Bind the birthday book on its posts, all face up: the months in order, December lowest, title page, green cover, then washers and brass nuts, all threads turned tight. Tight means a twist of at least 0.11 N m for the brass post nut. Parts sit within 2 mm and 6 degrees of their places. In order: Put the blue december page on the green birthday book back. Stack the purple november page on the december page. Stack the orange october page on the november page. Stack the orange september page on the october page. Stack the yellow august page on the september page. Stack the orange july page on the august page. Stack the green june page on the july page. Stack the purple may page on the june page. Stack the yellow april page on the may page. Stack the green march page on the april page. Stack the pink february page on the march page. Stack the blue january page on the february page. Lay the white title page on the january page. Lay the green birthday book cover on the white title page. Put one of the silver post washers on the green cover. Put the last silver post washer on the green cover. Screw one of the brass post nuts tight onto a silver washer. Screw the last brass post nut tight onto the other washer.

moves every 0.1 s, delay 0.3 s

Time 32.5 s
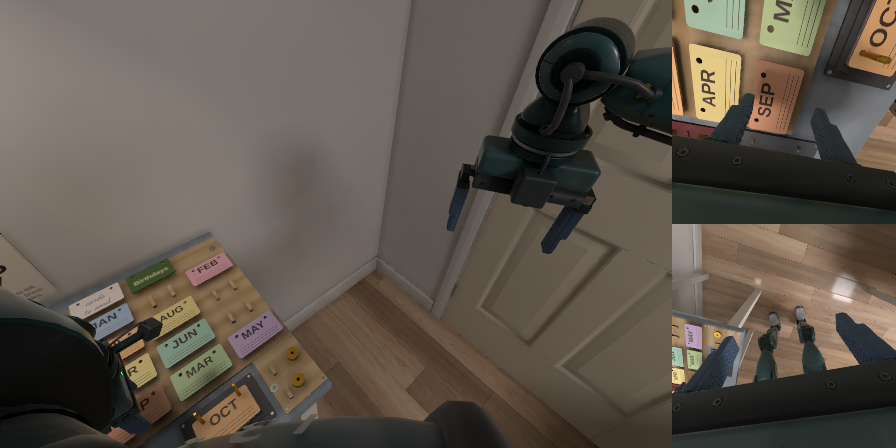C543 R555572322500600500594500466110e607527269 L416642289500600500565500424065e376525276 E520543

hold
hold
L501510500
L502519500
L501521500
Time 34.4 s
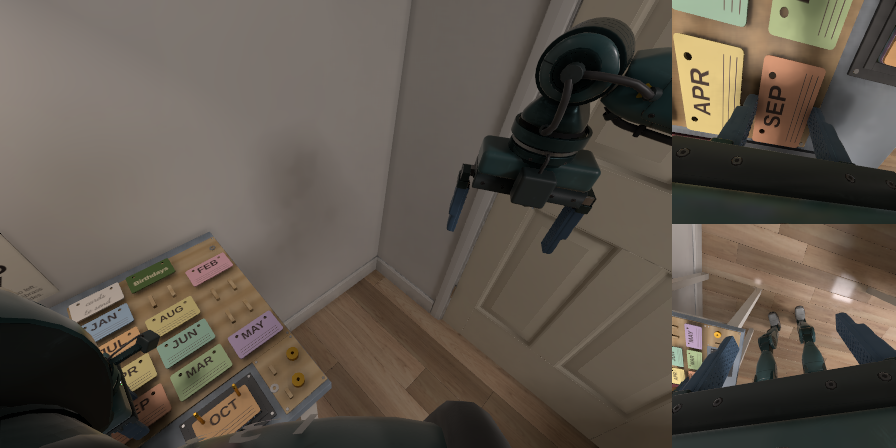C543 R555572322500600500594500466110e607527269 L414650289501600500565499424057e376531278 E520543

L537472499
L547484499
L552494499
L552500499
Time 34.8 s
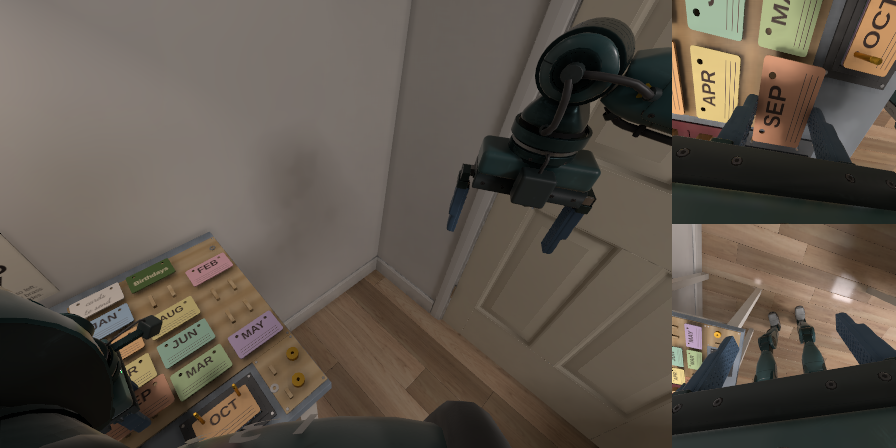C543 R555572322500600500594500466110e607527269 L424637288500600500565500424057e376525277 E520543

L547503500500499500500
L539504500
L528504500
L518503500
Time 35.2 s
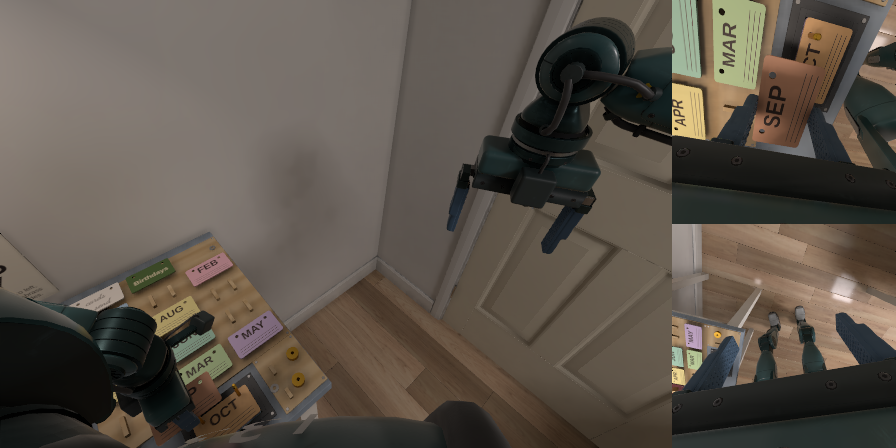C543 R555572322500600500594500466110e607527269 L445636288500600500565500424057e378546283 E520543

L509502500
hold
hold
hold
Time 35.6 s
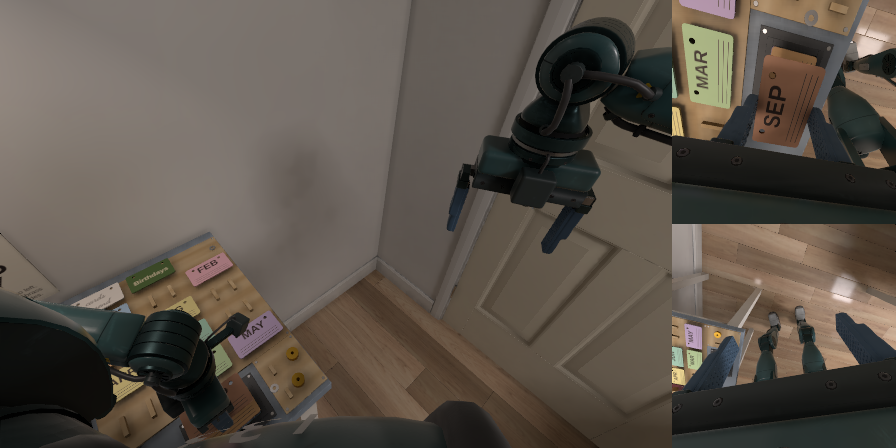C543 R555572322500600500594500466110e607527269 L453637288500600500565500424057e382558286 E520543

L499504499e501498503
L499509499500501500500e502501502
L500511500
L500511500
hold
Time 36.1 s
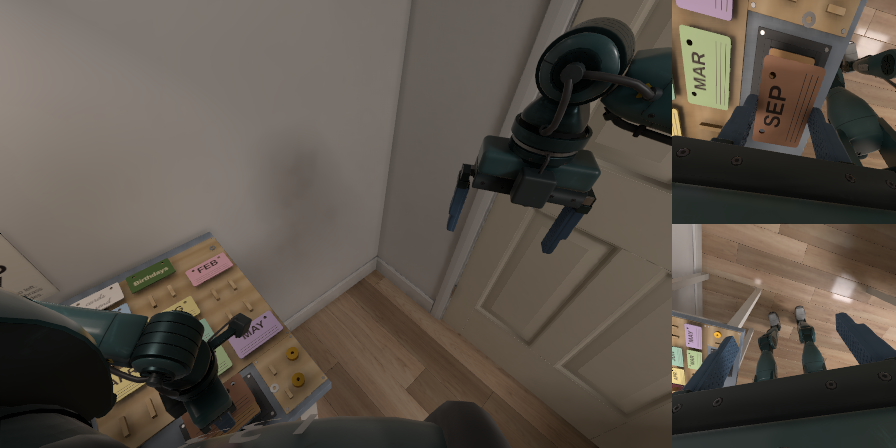C543 R555572322500600500594500466110e607527269 L453638288500600500565500424057e383558286 E520543

L500502500
hold
hold
L500510500
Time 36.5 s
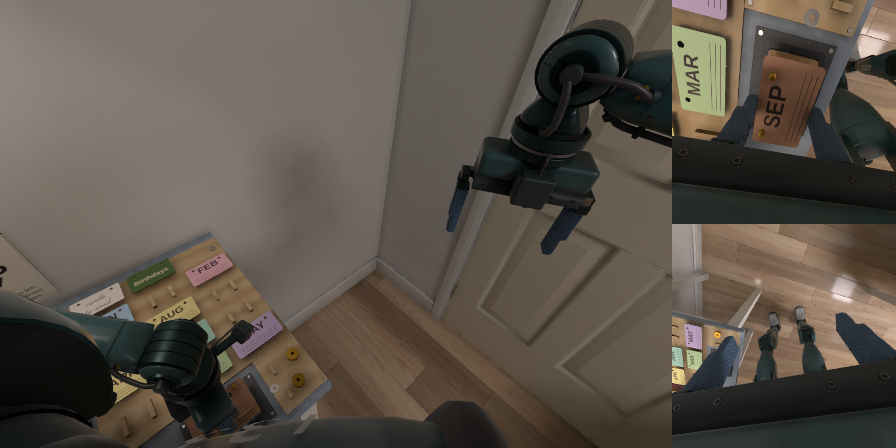C543 R555573322500600500594500466110e608528269 L453642288500600500565500424057e383560286 E520543

L500519500
L500521500
L500516500
L500509499
hold
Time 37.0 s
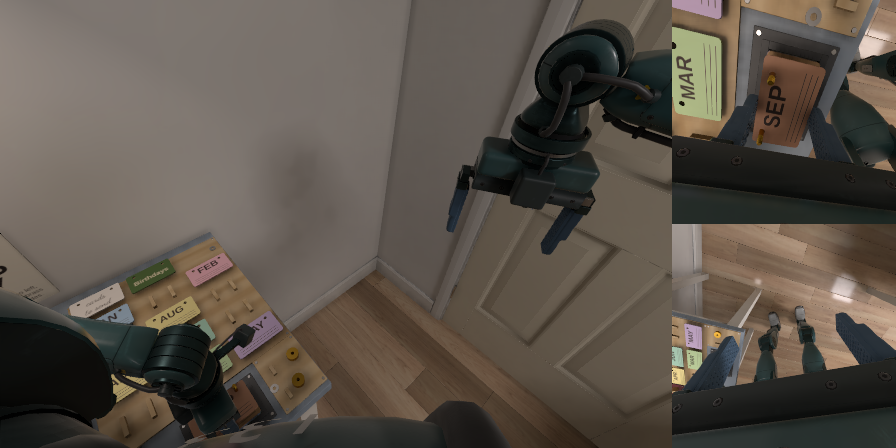C543 R555573322500600500594500466110e607528269 L453647288500600500565500424057e384563286 E520543

hold
L499501500500500500510
L499501500500500500508
hold
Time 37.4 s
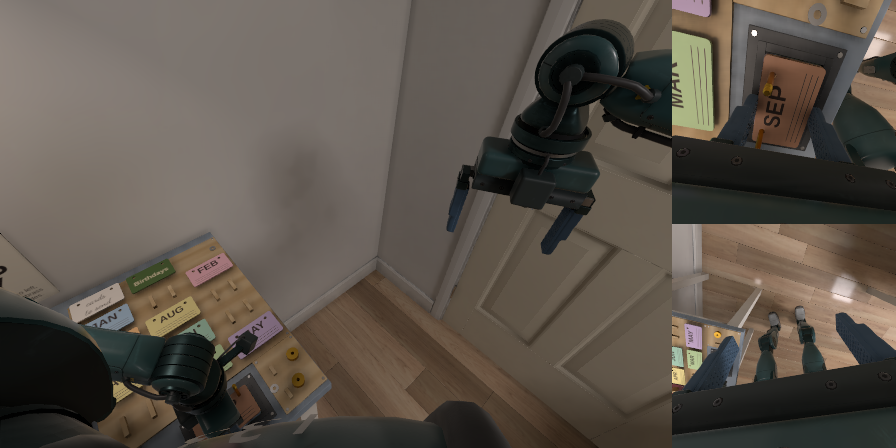C543 R555573322500600500594500466110e607528269 L453651288501600500565500424057e385564286 E520543

L500500501
L500494501
L500484501
L495475506
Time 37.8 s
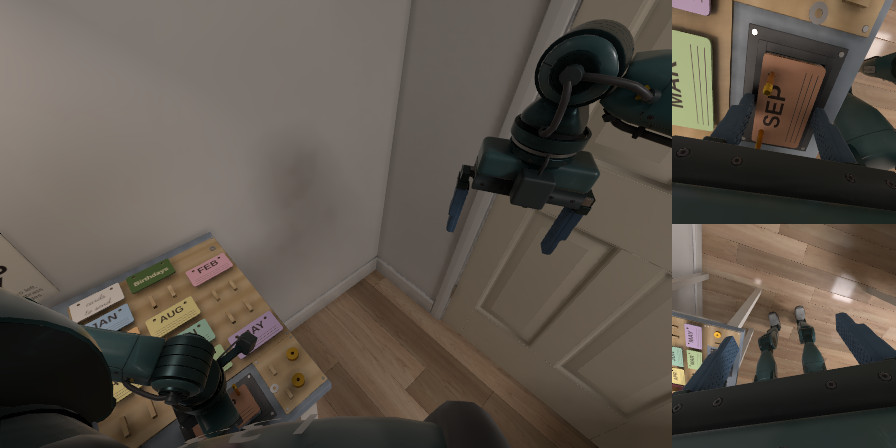C543 R555573322500600500594500466110e607528269 L453651288500600500565500424065e385564286 E520543

L487469515
L478474526
L471487535
L466498541
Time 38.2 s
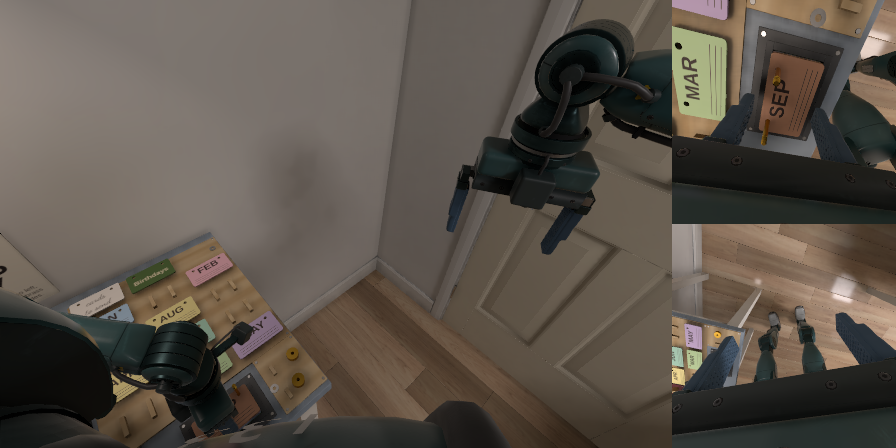C543 R555572322500600500594500466110e607528269 L450641291500600500565500424065e382556286 E520543

L465503542
L465505541
L465506540
L465506540
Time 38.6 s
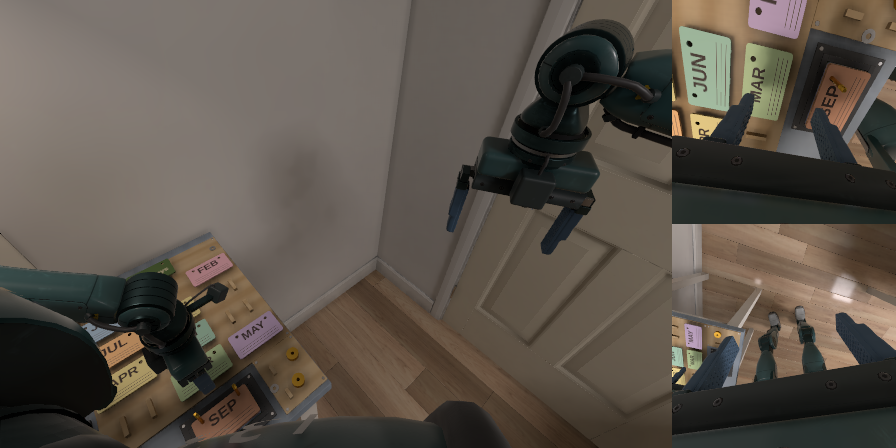C543 R555572322500600500594500466110e607528269 L437639307500600500564500424065e378544283 E520543

L465506541
L467506538
L471506533500500500500
L477504526
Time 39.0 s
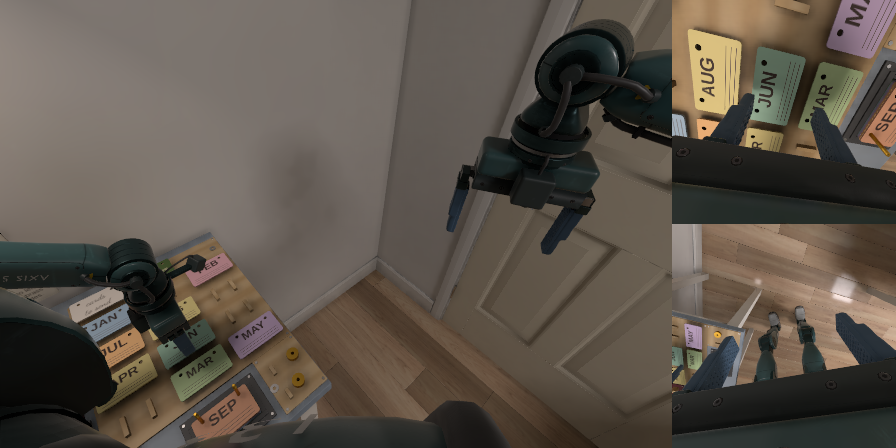C543 R555572322500600500594500466110e607528269 L422642324500600500565500424065e378543283 E520543

L485502518
L491501510
hold
hold
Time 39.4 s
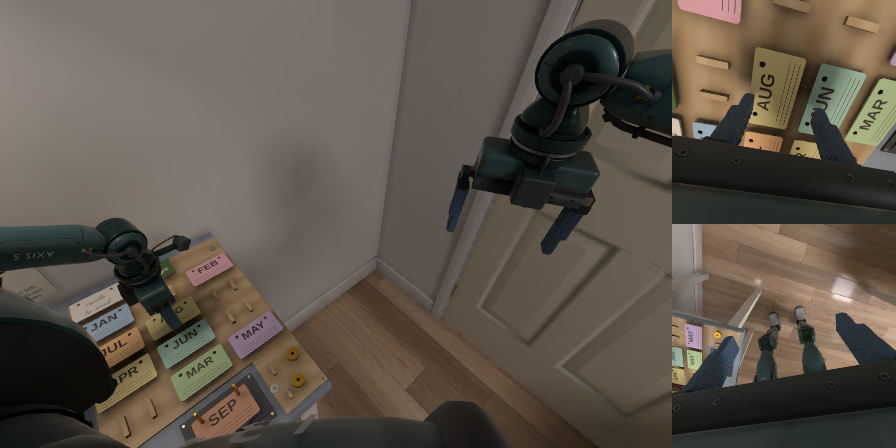C543 R555572322500600500594500466110e608528269 L412644336500600499565499424065e379545285 E520543

hold
L500500500
L500502500
L500510500
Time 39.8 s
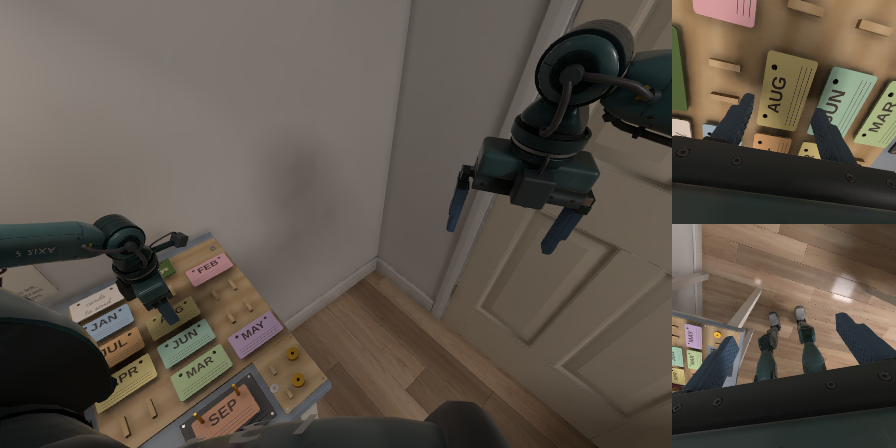C543 R555572322500600500594500466110e608528269 L411644337500600500565500424065e379546285 E520543

L500519500
L499521500
L500516500
L500509500
hold
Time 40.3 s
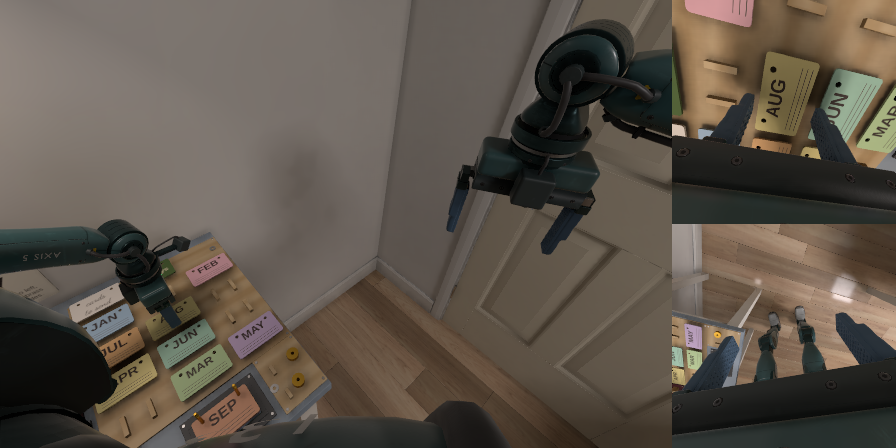C543 R555572322500600500594500466110e607528269 L411649337500600499564499424065e380550286 E520543

L499500500
hold
hold
hold
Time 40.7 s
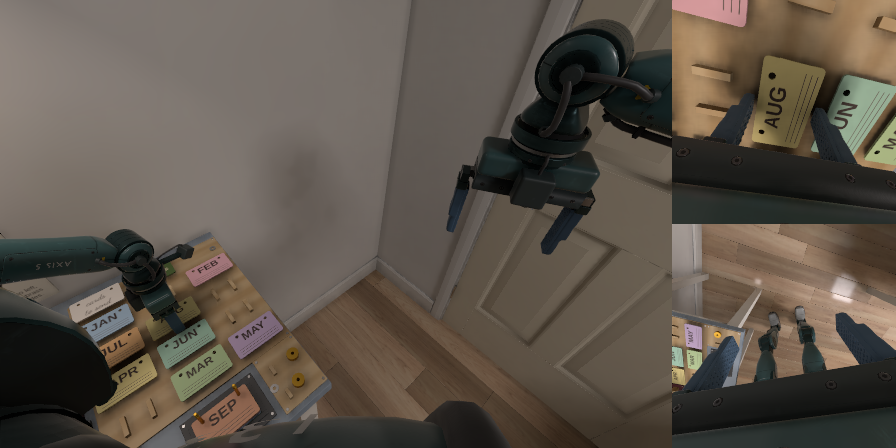C543 R555572322500600500594500466110e607528269 L411652337500600499564499424065e381551286 E520543

L500500500500500501484
hold
L501500500500500500500
hold
L500495499
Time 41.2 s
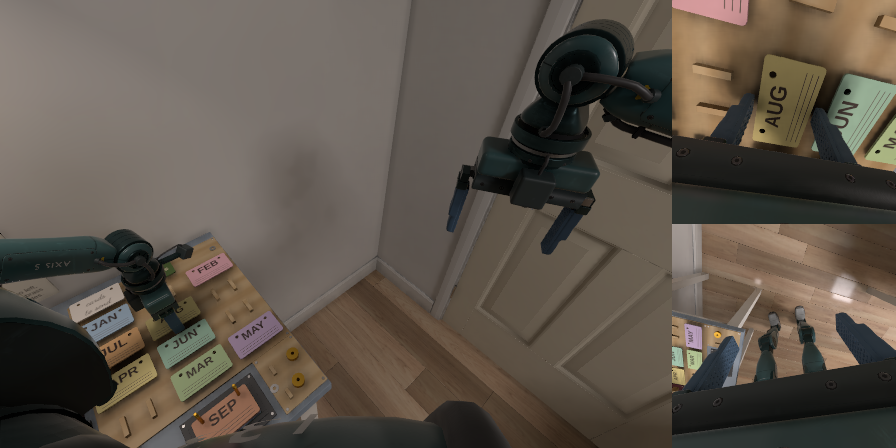C543 R555572322500600500594500466110e607528269 L411652337499600500565500424058e381551286 E520543

L501487498
L508482491500500500490
L520482478
L528484467
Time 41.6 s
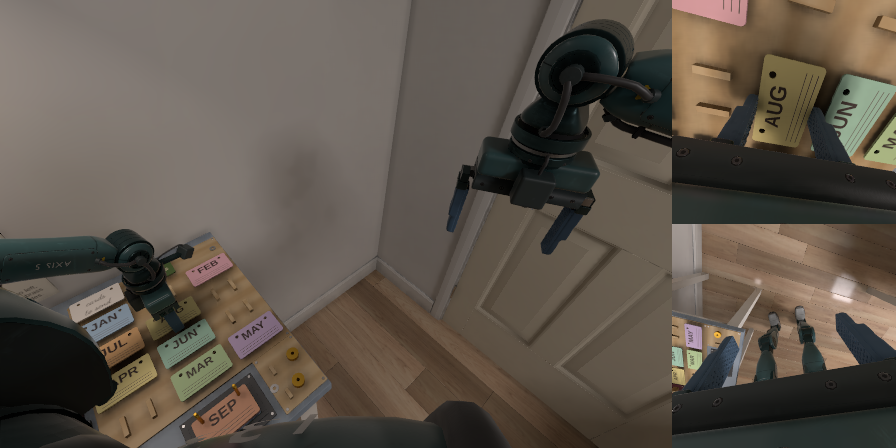C543 R555572322500600500594500466110e607528269 L411651336499600500565500424057e380549286 E520543

L532487462
L533489462
L533490462
L532490462
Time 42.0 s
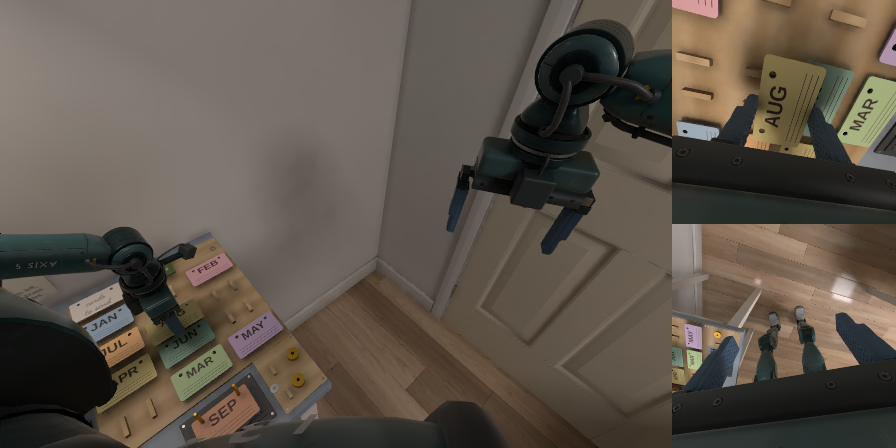C543 R555572322500600500594500466110e608528269 L420643326499600500565500424057e378543283 E520543

L533491462
L533494461
L533497461
L532499463
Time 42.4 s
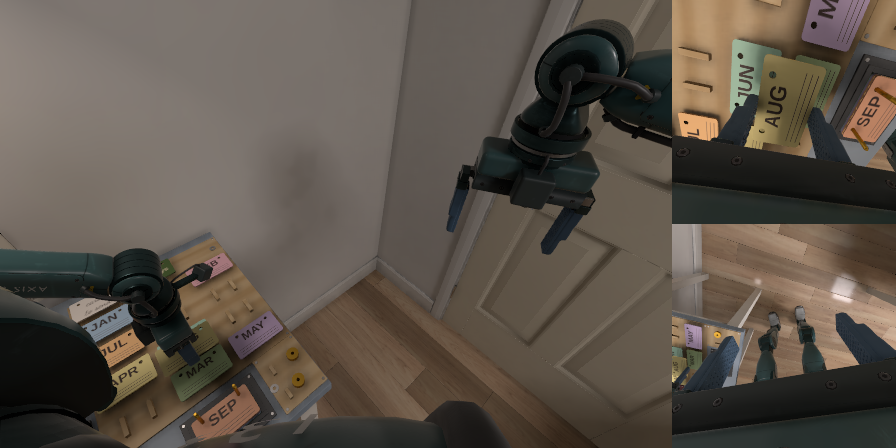C543 R555572322500600500594500466110e607528269 L434639310500600500565500424057e378543283 E520543

L528501468e509525508
L521502476
L514501484
L508501490
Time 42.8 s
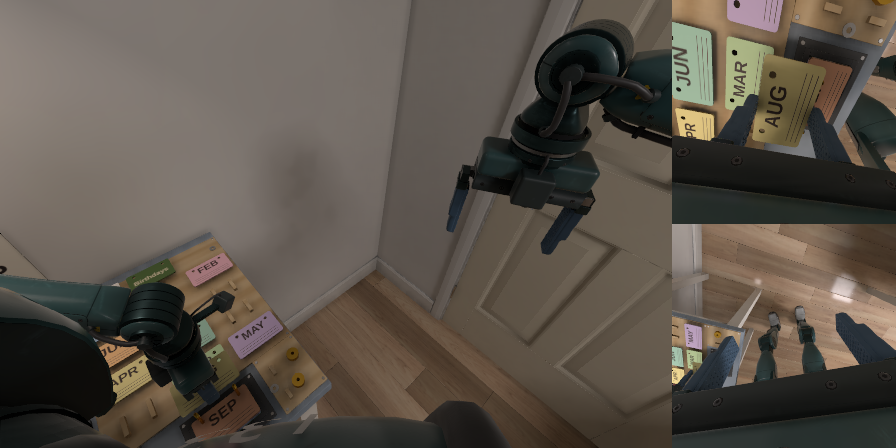C543 R555572322500600500594500466110e607528269 L448637294500600500565500424057e380553285 E520543

hold
hold
hold
L500505500
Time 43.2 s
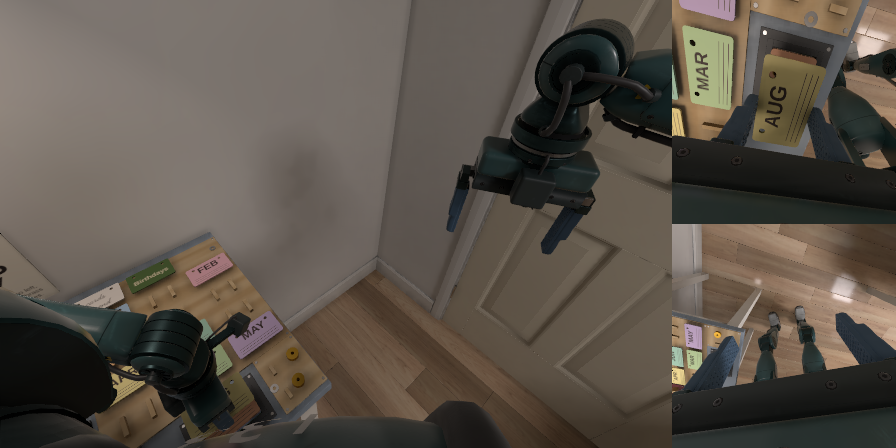C543 R555572322500600500594500466110e607528269 L453637288500600500565500424057e382557286 E520543

L499510500
L500512500
L500510500
L500506500500500501500
